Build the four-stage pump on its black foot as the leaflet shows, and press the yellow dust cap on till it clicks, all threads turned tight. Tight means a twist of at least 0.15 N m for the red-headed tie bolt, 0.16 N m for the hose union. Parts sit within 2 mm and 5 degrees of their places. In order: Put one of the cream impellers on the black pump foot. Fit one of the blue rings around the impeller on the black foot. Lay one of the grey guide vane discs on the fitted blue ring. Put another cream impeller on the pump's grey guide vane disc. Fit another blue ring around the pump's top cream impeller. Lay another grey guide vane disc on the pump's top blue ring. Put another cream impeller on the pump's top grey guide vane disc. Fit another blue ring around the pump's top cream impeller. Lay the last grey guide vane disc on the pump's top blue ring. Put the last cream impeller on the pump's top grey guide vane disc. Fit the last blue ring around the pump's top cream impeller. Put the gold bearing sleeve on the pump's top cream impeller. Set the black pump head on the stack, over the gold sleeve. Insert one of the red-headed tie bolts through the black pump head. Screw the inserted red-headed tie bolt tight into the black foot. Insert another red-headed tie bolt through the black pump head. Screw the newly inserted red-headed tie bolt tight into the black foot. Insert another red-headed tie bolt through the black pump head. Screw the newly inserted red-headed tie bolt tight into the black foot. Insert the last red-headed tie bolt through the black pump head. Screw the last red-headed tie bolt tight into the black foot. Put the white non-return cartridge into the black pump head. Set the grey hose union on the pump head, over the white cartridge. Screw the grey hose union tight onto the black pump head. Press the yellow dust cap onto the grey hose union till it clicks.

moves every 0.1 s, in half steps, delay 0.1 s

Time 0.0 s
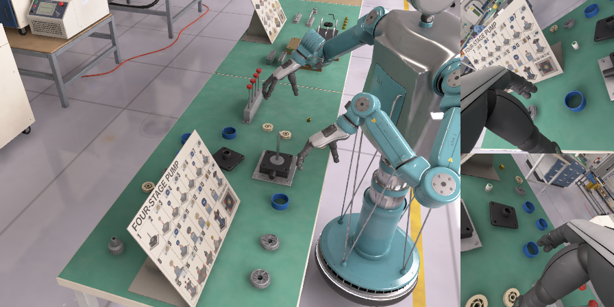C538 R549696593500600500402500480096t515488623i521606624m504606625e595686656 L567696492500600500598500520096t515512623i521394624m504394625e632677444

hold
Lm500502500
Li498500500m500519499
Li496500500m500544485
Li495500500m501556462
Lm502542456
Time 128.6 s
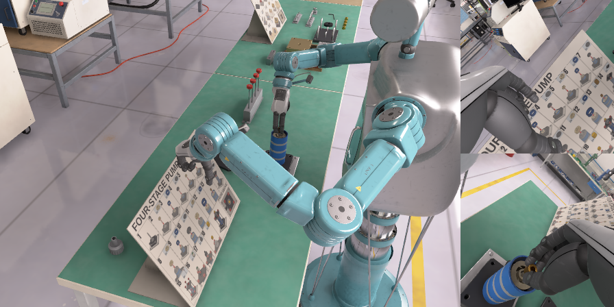C538 R543701542502600498468499405006t515536624i524557626m506557625e595668617 L480668445509599511579500439044t515494624i515413625m506456574e550646388

R500514500
R500512500
R500508500
hold
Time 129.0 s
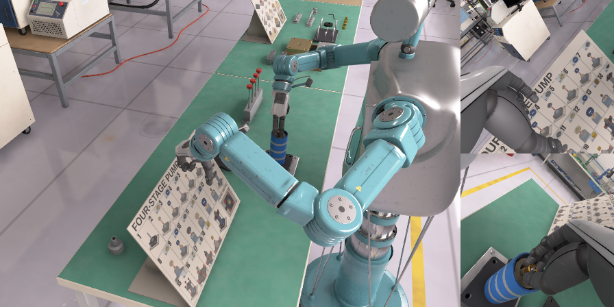C538 R543703542502600498468499405006t515536624i524557626m506557625e596669617 L480668445509599511579500439044t515494624i515413625m506456574e550647389

hold
Rt501505499i499496499m500497499
Rt500499500i500499500m500499500
Ri500501500m500501500
Rt500499500i500502500m500502500
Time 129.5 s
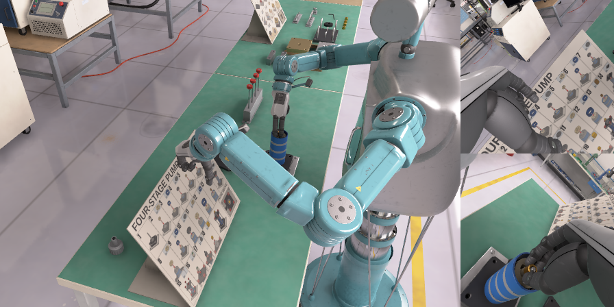C538 R543703542502600498468499405009t515534624i524558626m506557625e596669617 L480668445509599511579500439044t515494624i515413625m506456574e550647389

Rt500499500i500503500m500503500
Rt500497500i500503500m500503500
R500500500t500496500i500503500m500503500
R500494500i500503500
R500474500
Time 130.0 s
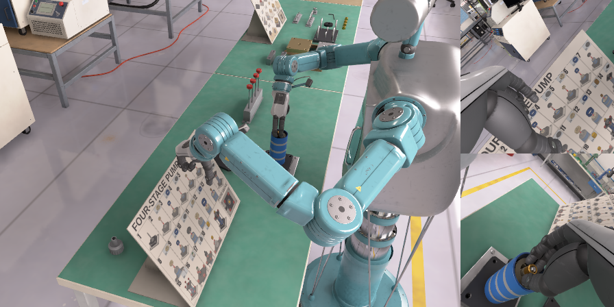C538 R543703542502600499468499405015t515531624i524562626m506561625e595669617 L480668445509599511579500439044t515494624i515413625m506456574e550647389

R494452503500502500500t500501500m500501500
R464436508500510500500t500501500
R429434515500520500500
R399456522500528500500
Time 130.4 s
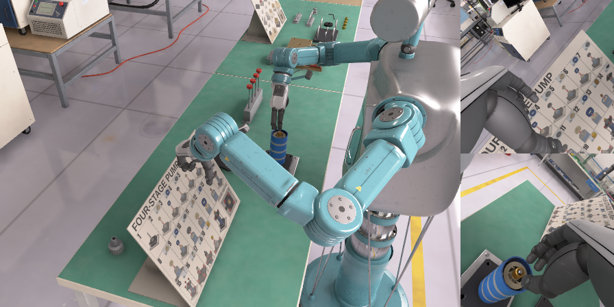C538 R538692544502600499463499407017t515531624i524563626m507562625e590663616 L480668445509599511579500439044t515494624i515413625m506456574e550646389

R382484527502530501500
R377500529502530501500i500499500
R380512528501532503500
R400548523501534503500
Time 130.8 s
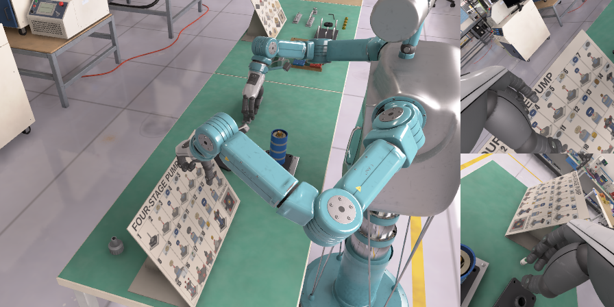C538 R513689549502600499444500417016t515531624i524563626m507562625e580660608 L480668445509599511579500439044t515494624i515413625m506456574e550646389

R425586518503534504500e487522473
R453614512503534504500
R474622507503530504500
R487606503501524503500
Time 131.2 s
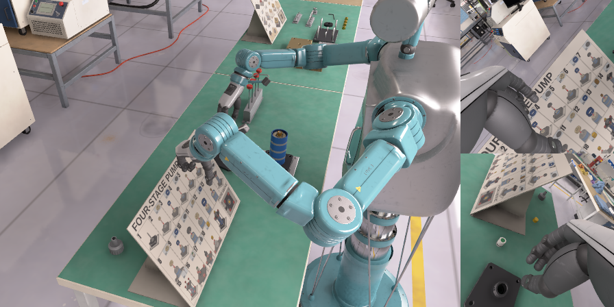C538 R499707553501600499425500434016t515531624i524562626m507562625e579667602 L479668445509599511579500439044t515494624i515413625m506456574e550647389

R492578503501518503500
R497544501
R501514498502502501500
R500502500
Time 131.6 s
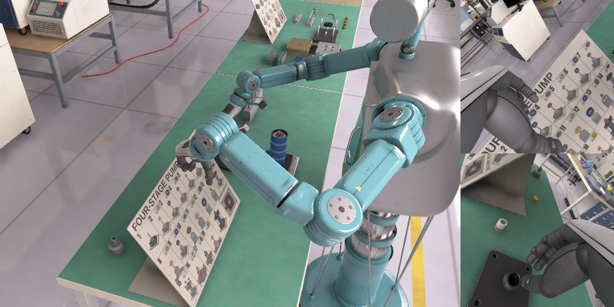C538 R497721553500600500419500442016t515531624i524562626m507562625e580672600 L480668445509599511579500439044t515494624i515413625m506456574e550647389

hold
Rt500497500i500503500m500503500
Rt500492500i500508500m500508500
Rt500489500i500511500m500511500
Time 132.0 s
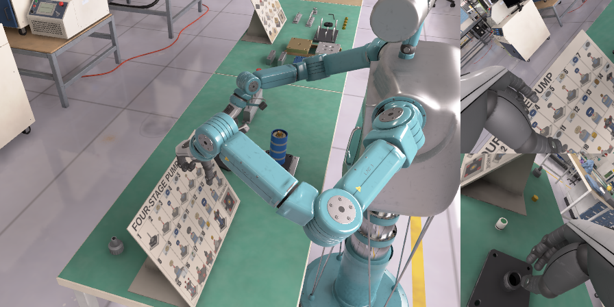C538 R497721553500600500419500442022t515528624i524565626m507565625e580672600 L480668445509599511579500439044t515494624i515413625m506456574e550647389

Rt500491500m500509500
hold
hold
R500506500
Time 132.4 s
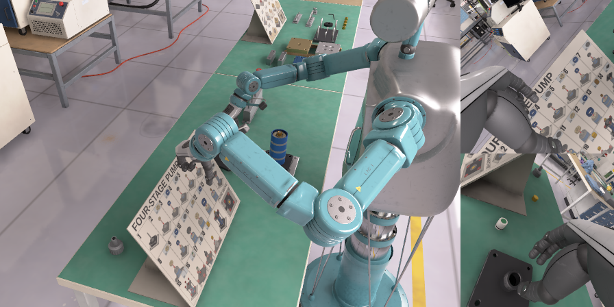C538 R497721553500600500419500442039t515520624i524574626m507574625e580672600 L480668445509599511579500439044t515494624i515413625m506456574e550647389

R500534500
R498566499
R500572500
R500556500
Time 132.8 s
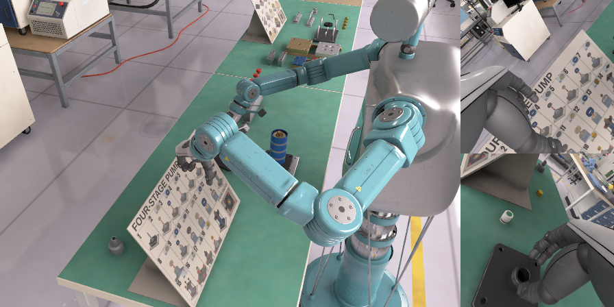C538 R497732553500600500419500442039t515520624i524574626m507574625e581676597 L479668445509599511579500439044t515494624i515413625m506456574e550647389

R500532500
hold
hold
hold
Rt500505500i500493500m500495500
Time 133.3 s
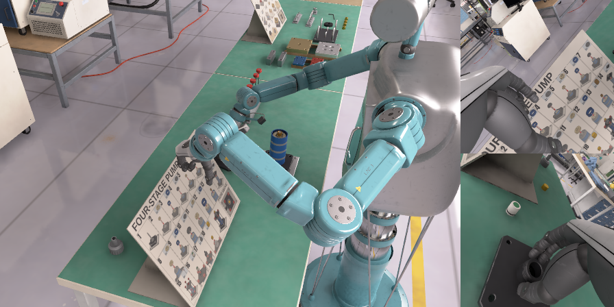C538 R497736553500600500419500442039t515520624i524574626m507574625e581677596 L480668445509599511579500439044t515494624i515413625m506456574e550647389

hold
Rt500505500i500493500m500495500
Rt500504500i500493500m500495500
Rt500504500i500493500m500495500
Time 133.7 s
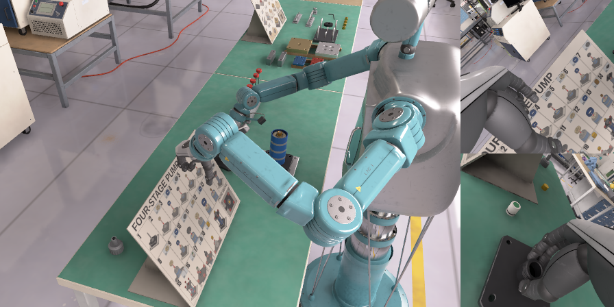C538 R497736553500600500419500442028t515524624i524566626m507568625e581677596 L480668445509599511579500439044t515494624i515413625m506456574e550647389

Rt500499500i500498499m500495500
Rm500495500
Rt501513497i498491497m500496498
Rt502525493i498486496m499492496
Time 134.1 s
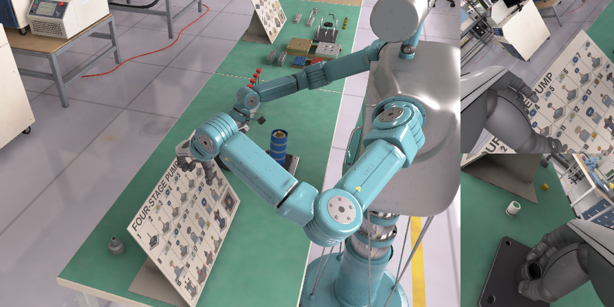C538 R497736553500600500419500442026t515523624i524564625m507564626e581677596 L480668445509599511579500439044t515494624i515413625m506456574e550647389

Rt502526493m499492496
R500498500t503524493
R500492500
R500482500
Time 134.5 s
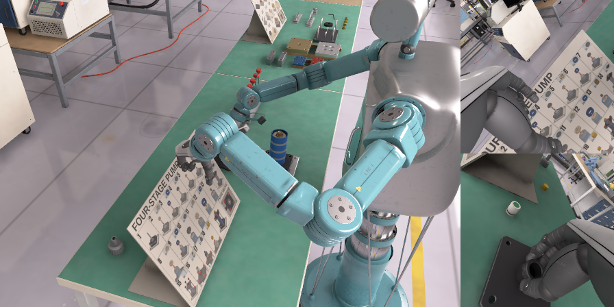C538 R497735553500600500419500442023t514526624i525563626m506564625e581677596 L479668445509599511579500439044t515494624i515413625m506456574e550647389

R500470500i497487496
R503450499
R507430499500498500500t503524493i497486496m500490496e498470526
R521410495500492500500t503527491i497484495m500489495e500462534
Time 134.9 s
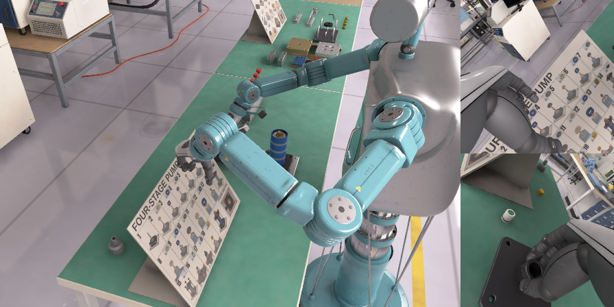C538 R498725553500600500419500441023t515526624i524563626m506564625e581673600 L479668445509599511579500439044t515494624i515413625m506456574e550647389

R536400492501488498500t504530489i497483494m500488494e505462539
R541394490499486497500t504531488i497482493m500487494e506462537
R544394489498484499500
R548398486500484500500
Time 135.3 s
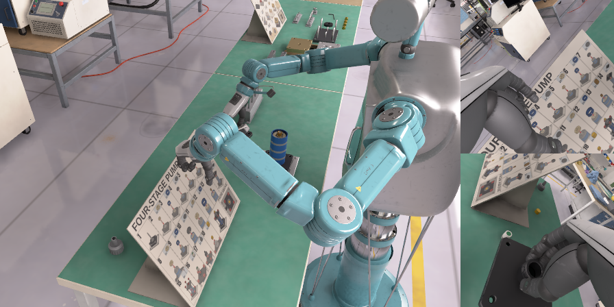C538 R506703551500600500425500434022t514526624i525563626m507564625e582665607 L479668445509599511579500439044t515494624i515413625m506456574e550647389

R557408485500484500500
R580442481499484497500
R601478476499484497500
R611496472500484500500
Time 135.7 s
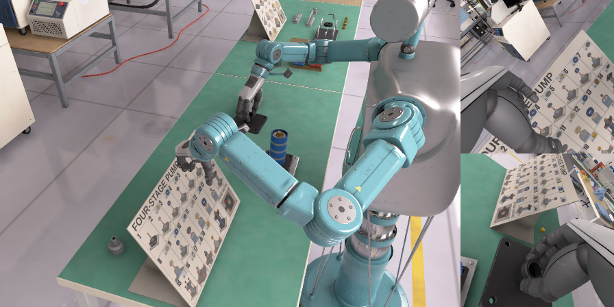C538 R523690547500600500433500425022t514526624i525563626m507564625e587662614 L479668445509599511579500439044t515494624i515413625m506456574e550647389

R609500473500486500500
R591502477499488497500
R565502484499490497500e521498516
R534500491
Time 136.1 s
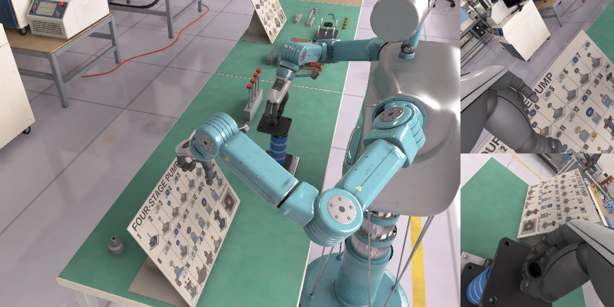C538 R542691542499600501440500420022t514526624i525563626m507564625e594663619 L480668445509599511579500439044t515494624i515413625m506456574e550646389

hold
hold
R500500500
R500500500498500499500
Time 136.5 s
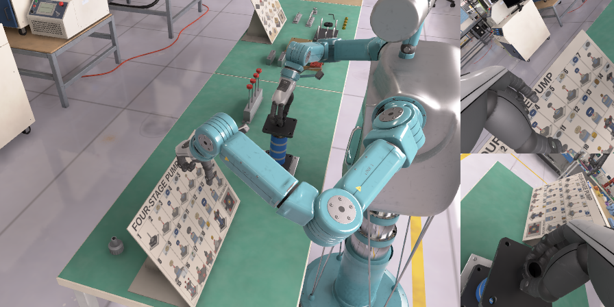C538 R543690542500600500441500419022t514526624i525563626m507564625e594663619 L479668445509599511579500439044t515494624i515413625m506456574e550646389

R500502500495502497500
R500506500493506496500
R500514500496504495500t505531489i496483494
R500518500
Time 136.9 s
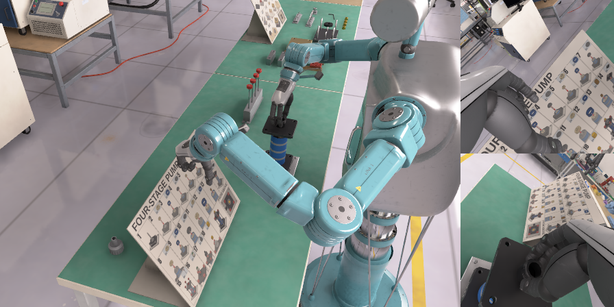C538 R543692542502600497439499421022t514526624i525563626m507564625e596664620 L480668445509599511579500439044t515494624i515413625m506456574e550646389

R500518500
R500514500
hold
hold
